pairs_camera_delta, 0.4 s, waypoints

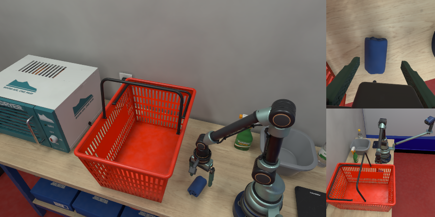R 165 305 998, 7 78 63, 78 35 -52, 80. Camera 1860, 1 -75 -66

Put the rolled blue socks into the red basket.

position x=-6 y=+59 z=+55 rotation rx=+2.1 ry=-2.5 rz=+3.4
